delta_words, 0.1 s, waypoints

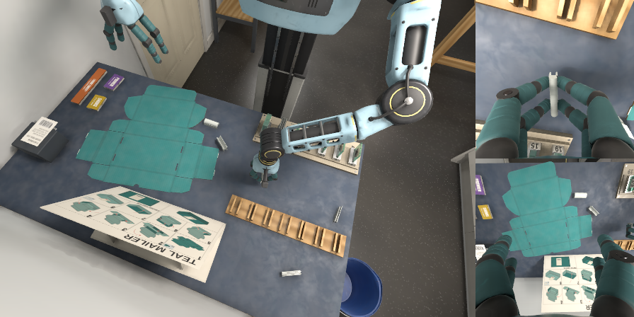R -253 421 523, 0 100 0, 94 0 -35, 112, tips 19 -66 131, 19 66 131, -19 66 131, -19 -66 131. L 102 768 307, -1 100 -1, -99 0 14, 4, tips 19 8 130, 19 -12 130, -19 -11 130, -19 10 130. Base. Camera 830, 2 90 43, 100 -2 0

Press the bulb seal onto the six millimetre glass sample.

R right 0 tipaway 0i500500500m500500500r500500500 L right 148 up 42 away 53 tipaway 1 cw 6 close 4t500475484i500537473m500536474r500465475 B500500500
